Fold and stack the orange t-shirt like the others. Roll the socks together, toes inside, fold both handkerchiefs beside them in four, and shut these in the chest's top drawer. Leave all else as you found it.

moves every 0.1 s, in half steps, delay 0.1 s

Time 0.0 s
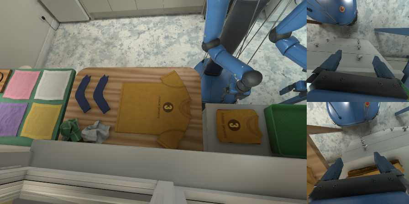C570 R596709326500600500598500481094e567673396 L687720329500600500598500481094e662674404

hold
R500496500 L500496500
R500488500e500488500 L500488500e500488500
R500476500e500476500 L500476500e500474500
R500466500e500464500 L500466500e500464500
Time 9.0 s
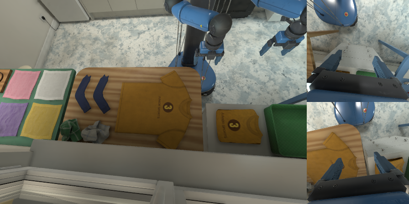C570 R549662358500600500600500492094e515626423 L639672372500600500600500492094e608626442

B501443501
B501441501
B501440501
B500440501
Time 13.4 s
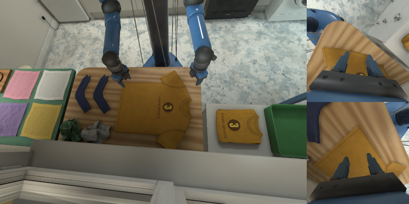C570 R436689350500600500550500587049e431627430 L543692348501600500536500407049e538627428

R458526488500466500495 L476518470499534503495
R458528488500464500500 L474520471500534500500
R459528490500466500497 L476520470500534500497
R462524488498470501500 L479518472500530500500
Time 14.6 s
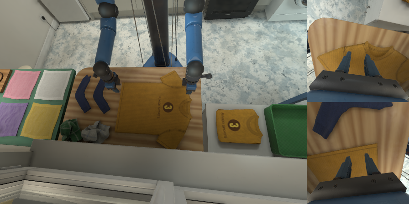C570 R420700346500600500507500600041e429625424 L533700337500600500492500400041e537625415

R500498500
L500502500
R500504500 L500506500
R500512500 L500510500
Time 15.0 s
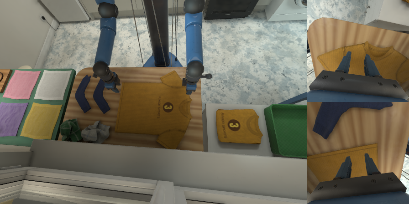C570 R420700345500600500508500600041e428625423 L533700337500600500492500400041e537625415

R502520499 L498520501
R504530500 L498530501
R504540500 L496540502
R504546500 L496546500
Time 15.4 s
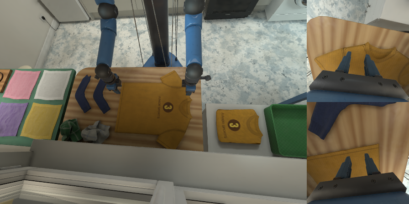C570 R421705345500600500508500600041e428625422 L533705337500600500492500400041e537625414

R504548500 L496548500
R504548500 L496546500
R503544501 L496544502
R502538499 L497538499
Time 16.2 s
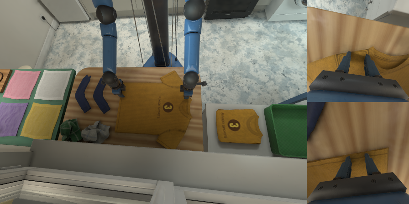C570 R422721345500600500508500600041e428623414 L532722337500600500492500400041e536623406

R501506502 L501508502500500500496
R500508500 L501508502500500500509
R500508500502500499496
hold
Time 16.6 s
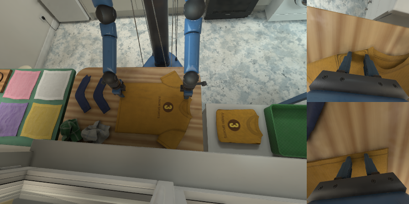C570 R422722345500600500508500600037e428622413 L532722337500600499492499400038e536622405

hold
R499508503500500500500
hold
R501508502500500500503
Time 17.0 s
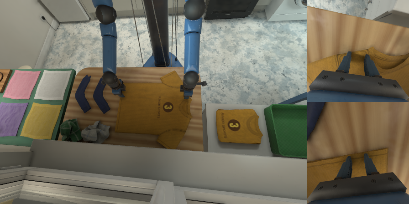C570 R422722345500600500508500600037e428623413 L532722337500600499492499400040e536622405

hold
hold
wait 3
R499508503502500499496 L501508502502500499497
hold
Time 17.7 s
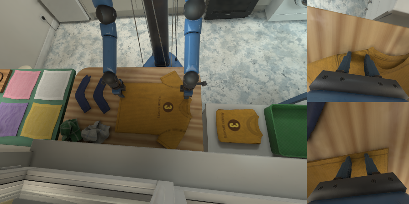C570 R422722345500600499508501600040e428623413 L532722337500600499492499400040e536622405

R499506503
L501506502500500500497
hold
R501506502500500500497
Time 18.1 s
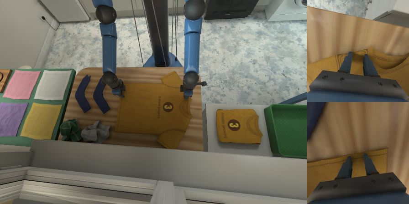C570 R422722345500600500508500600036e428623413 L532722336500600499492499400035e536622405

L499506503502500499500
hold
R499506503502500499497 L501506502502500499497
hold
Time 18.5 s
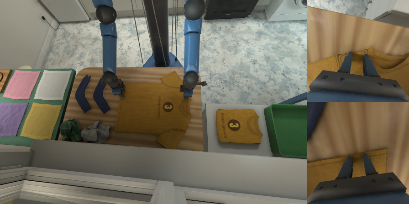C570 R422722345500600499508501600034e428623414 L532722336500600499492499400034e536622405

hold
R501504502500500500497 L501504502500500500497
hold
L499504503502500499497
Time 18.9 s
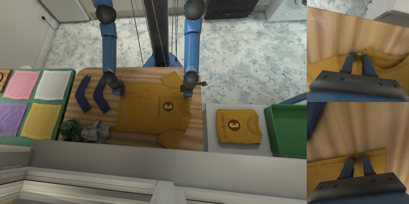C570 R422722345500600500508500600028e428623414 L532722336500600499492499400029e536622405

hold
hold
R500504504500500500496 L501504502500500500497
hold
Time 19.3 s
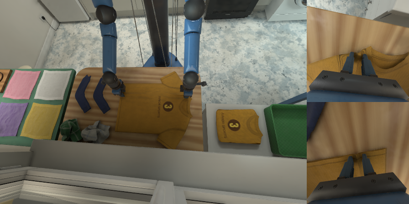C570 R422722345500600500508500600028e428623414 L532722336500600500492500400026e536622405

hold
hold
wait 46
R501504502503500501496 L502504504502500499497
hold
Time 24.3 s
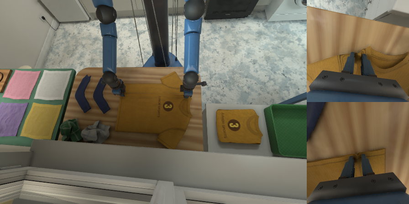C570 R422722345500600499508501600024e428623414 L532722336500600499492499400023e536622405

hold
hold
hold
hold
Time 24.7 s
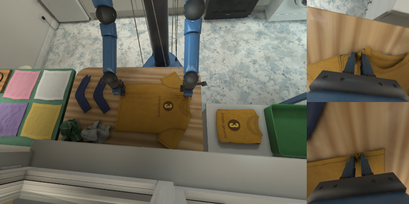C570 R422722345499600500508500600020e428623413 L532722336500600500492500400020e536622405

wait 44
R499504503500500500496 L501504502501500502496
hold
L501504502502500499500
R501504502502500499497
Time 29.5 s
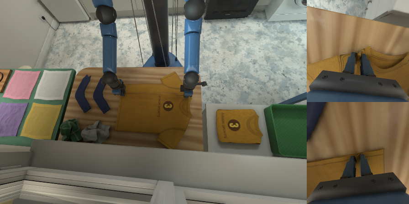C570 R422722345499600500507500600017e428623414 L532722336499600499492499400020e536622405

hold
hold
R499504503500500500497 L499504503500500500496
hold
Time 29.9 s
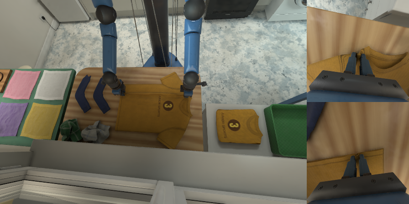C570 R422722345500600500507500600014e428623413 L532722336500600500492500400017e536622405

L500504504502500499497
hold
hold
R499504503500500500497 L501504502500500500497
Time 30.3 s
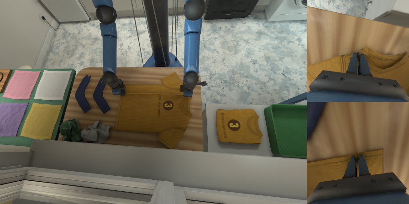C570 R422722345500600500507500600011e428623414 L532722336500600500492500400010e536622405

hold
L501504502502500499504
R501504502502500499497 L501506502503500501497
hold
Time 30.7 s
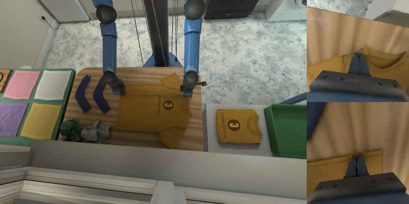C570 R422721345500600499507501600008e428623414 L532722336500600500492500400005e536622405

R499504503502500499503 L499504503500500500497
L500504504500500500503
hold
hold
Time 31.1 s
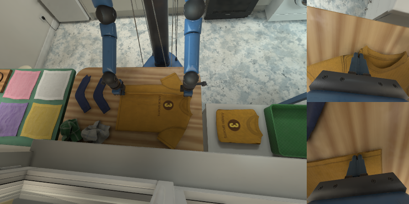C570 R422722345500600500507500600004e428623414 L532722336500600499492499400006e536622406

L501504502502500499500
hold
hold
R500500500 L500500500500500500500
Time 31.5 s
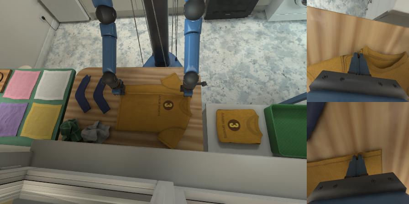C570 R422722345500600500507500600005e428623414 L532722336500600500492500400006e536622405

hold
hold
hold
hold
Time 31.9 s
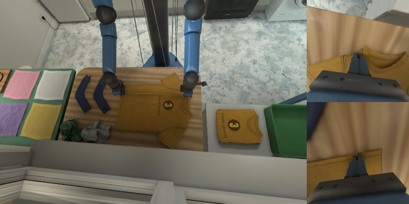C570 R422721345500600500507500600005e428623414 L532722336500600500492500400005e536623406

R500502500500500500495
hold
R500500500
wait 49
R500498500 L500498500
R500496500 L500496500
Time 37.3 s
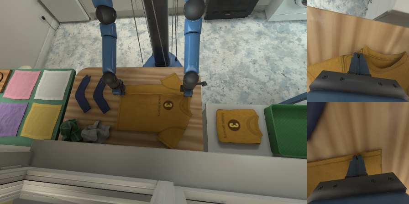C570 R422721345500600500507500600003e428623413 L532722336500600500492500400005e536622406

R500490500 L500490500500500500495
R500482500 L500482500
R499478503 L500476500
R499474503 L500474500
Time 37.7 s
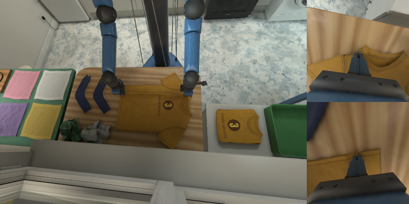C570 R422719345500600500507500600003e428623415 L532719336500600500492500400005e536623407

R499472503 L501472502
R500472500 L499472503
R500472500 L500472500
R500474500 L500474500502500499500
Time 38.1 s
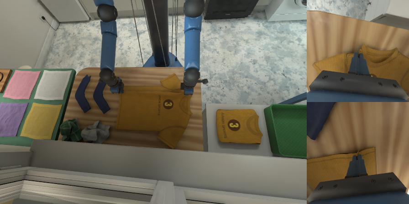C570 R422713345500600500507500600003e428624419 L532713337500600500492500400004e537624411

R499478503 L500478500
R498482501 L500482500
R500488500498502501500 L500486500
R500492500 L500492500
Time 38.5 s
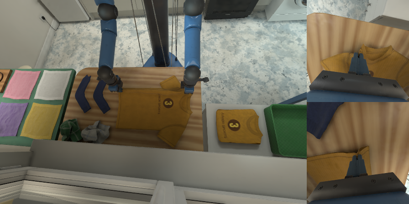C570 R421708345500600500507500600003e428625421 L532708337500600500492500400004e537624412

R500496500500500500500 L500496500
hold
hold
hold
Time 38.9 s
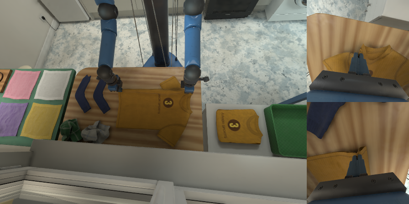C570 R421707345500600500508500600003e429625421 L532707337500600500492500400004e537625412

hold
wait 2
R500494500 L500494500498500501500
R500484500498500501500 L500486500
R500472500496500500500 L500472500496500500500
